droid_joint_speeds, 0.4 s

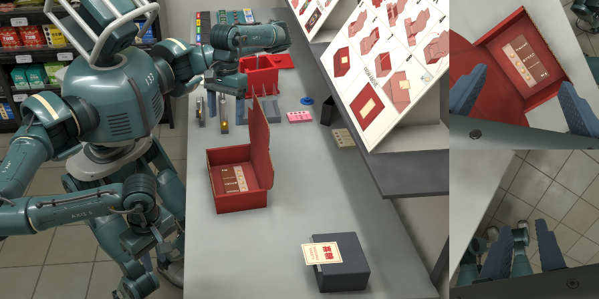R joints 93 50 -85 101 94 -97 50, 466 -236 127, 0 0 -100, 2 -100 0, 26. L joints 108 48 -71 123 114 -99 -4, 337 136 265, 12 -17 -98, -99 -9 -11, 80. Torso joints 309. Base. Camera 990 -520 889, -56 55 -62, 72 69 -4

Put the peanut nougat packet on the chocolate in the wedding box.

[0.00, 0.00, 0.00, 0.00, 0.00, 0.00, 0.00, 0.76, 0.08, 0.98, 0.27, 0.14, 0.14, -0.11, -0.72, 0.25, -0.001, 0.000, 0.000, 0.000]
